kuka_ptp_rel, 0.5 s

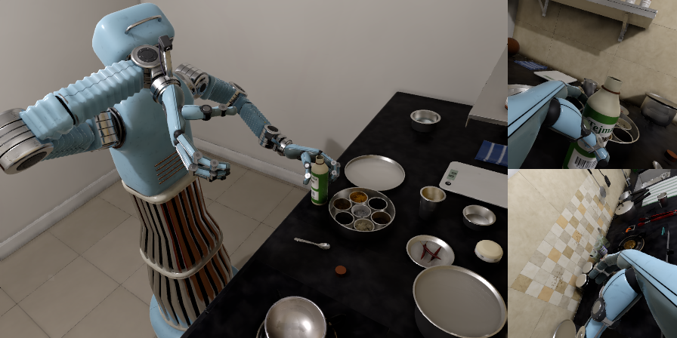R joints 115 78 -66 134 -112 99 5, 498 -154 1342, 79 56 -26, 45 -80 -39, 108, tips 16 23 126, 25 155 127, 7 155 127, -11 156 122, -28 156 103. L joints -15 54 -12 124 -21 -24 132, 472 263 934, 48 -72 -50, -86 -51 -10, 64, tips 17 -49 128, 25 -129 127, 6 -130 127, -11 -131 122, -28 -134 106. Torso joints 424. Camera 935 -594 1730, -52 61 -60, 80 59 -10

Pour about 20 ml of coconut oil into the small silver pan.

L: PTP_REL {A1 3.05, A2 -1.67, A3 -2.70, A4 -0.17, A5 0.18, A6 -2.51, A7 -1.71}
L: GRIP(49.6)
L: SET_thumb({thumb_x 0.5, thumb_y -1.2, thumb_z 0.1})
L: SET_index({index_x 0.0, index_y 7.6, index_z 0.0})
L: SET_middle({middle_x -0.1, middle_y 7.6, middle_z 0.0})
L: SET_ring({ring_x 0.1, ring_y 7.6, ring_z -0.1})
L: SET_little({little_x 0.0, little_y 8.2, little_z -0.2})
